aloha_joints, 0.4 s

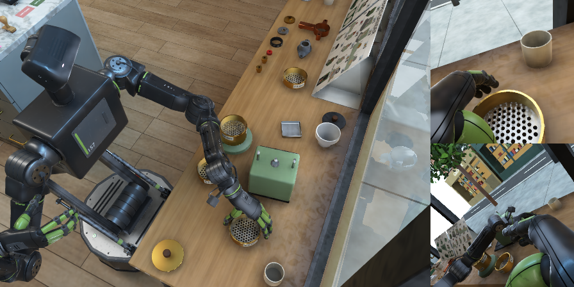R joints 7 40 66 131 -52 93 -109, 229 -286 290, -6 99 -13, 100 7 6, 96, tips 15 -12 123, 21 106 124, 4 106 125, -13 107 122, -28 104 102. L joints 72 10 -66 68 38 -66 71, 657 -32 29, 10 -35 -93, -99 -14 -5, 96, tips 15 20 119, 21 -114 119, 4 -115 120, -13 -115 117, -28 -112 97. Torso joints 282. Base. Camera 798 -412 1085, -30 49 -82, 89 46 -5
[1.259, 0.168, -1.158, 1.195, 0.670, -1.151, 1.232, 1.00, 0.015, 0.020, 0.119, 0.021, -0.114, 0.119, 0.004, -0.115, 0.120, -0.013, -0.115, 0.117, -0.028, -0.112, 0.097, 0.130, 0.704, 1.154, 2.292, -0.906, 1.623, -1.907, 1.00, 0.015, -0.012, 0.123, 0.021, 0.106, 0.124, 0.004, 0.106, 0.125, -0.013, 0.107, 0.122, -0.028, 0.104, 0.102, 0.282, 0.000, 0.000, 0.000]

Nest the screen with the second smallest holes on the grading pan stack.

[1.252, 0.167, -1.160, 1.194, 0.664, -1.146, 1.235, 1.00, 0.015, 0.020, 0.119, 0.021, -0.114, 0.119, 0.004, -0.115, 0.120, -0.012, -0.115, 0.117, -0.028, -0.112, 0.097, 0.130, 0.704, 1.153, 2.292, -0.905, 1.623, -1.906, 1.00, 0.015, -0.012, 0.123, 0.021, 0.106, 0.124, 0.004, 0.106, 0.125, -0.013, 0.107, 0.122, -0.028, 0.104, 0.102, 0.282, 0.000, 0.000, 0.000]
